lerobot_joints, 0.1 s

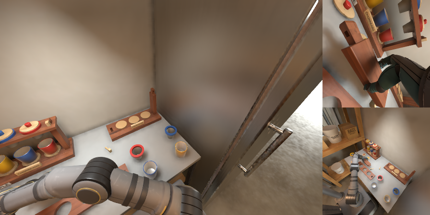R joints -45 57 20 60 -63 71 74, 463 383 80, 0 -36 -93, 100 0 0, 55, tips 14 8 105, 19 77 107, 5 75 105. Torso joints 587. Base. Camera 13 114 711, 66 -43 -62, -54 -84 0
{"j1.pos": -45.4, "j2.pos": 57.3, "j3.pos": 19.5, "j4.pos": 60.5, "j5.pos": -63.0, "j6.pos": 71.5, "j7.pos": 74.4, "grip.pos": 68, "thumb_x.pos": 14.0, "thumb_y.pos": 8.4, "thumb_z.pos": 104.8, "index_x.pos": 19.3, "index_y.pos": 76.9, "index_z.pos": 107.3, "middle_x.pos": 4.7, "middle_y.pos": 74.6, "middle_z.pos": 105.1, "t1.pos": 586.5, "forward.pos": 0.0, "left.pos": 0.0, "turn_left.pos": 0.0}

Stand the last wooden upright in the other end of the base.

{"j1.pos": -38.0, "j2.pos": 38.8, "j3.pos": 22.0, "j4.pos": 81.5, "j5.pos": -59.3, "j6.pos": 64.5, "j7.pos": 78.7, "grip.pos": 49, "thumb_x.pos": 14.8, "thumb_y.pos": 42.4, "thumb_z.pos": 96.2, "index_x.pos": 19.3, "index_y.pos": 67.8, "index_z.pos": 108.0, "middle_x.pos": 4.6, "middle_y.pos": 54.9, "middle_z.pos": 101.1, "t1.pos": 586.6, "forward.pos": 0.0, "left.pos": 0.1, "turn_left.pos": 0.0}
